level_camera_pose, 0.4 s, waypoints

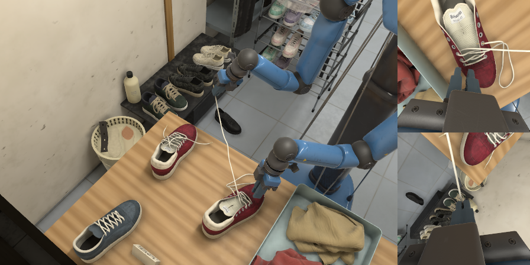R 89 1028 954, -45 89 12, -86 -40 -31, 2. L 225 1100 543, -27 94 -20, -8 19 98, 12. Base. Camera 2039, 1 81 59, 100 -2 0
R522757489455589512414460469002 L556775386473594480492519598012 B500500500

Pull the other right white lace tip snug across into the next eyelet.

R535763493460591513409462482000 L547778390470592475553538576012
